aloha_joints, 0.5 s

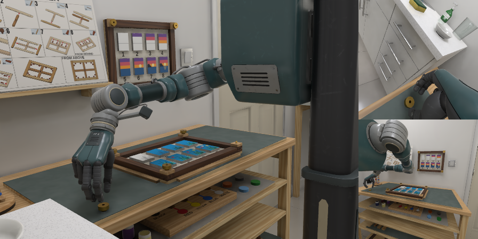R joints 67 -9 -92 83 86 -56 -33, 308 310 58, 0 0 -100, -49 87 0, 35, tips 14 22 125, 24 72 125, 7 72 125, -10 40 66, -21 39 59. Torso joints 700. Base. Camera -318 698 357, 68 -71 -19, -73 -69 -4
[1.169, -0.152, -1.612, 1.451, 1.507, -0.982, -0.579, 0.37, 0.014, 0.022, 0.125, 0.024, 0.072, 0.125, 0.007, 0.072, 0.125, -0.010, 0.040, 0.066, -0.021, 0.039, 0.059, 0.700, 0.000, 0.000, 0.000]

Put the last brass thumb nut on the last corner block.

[1.133, -0.152, -1.635, 1.423, 1.488, -0.960, -0.617, 0.37, 0.015, 0.022, 0.125, 0.024, 0.071, 0.125, 0.007, 0.072, 0.125, -0.010, 0.040, 0.066, -0.021, 0.039, 0.059, 0.700, 0.000, 0.000, 0.000]
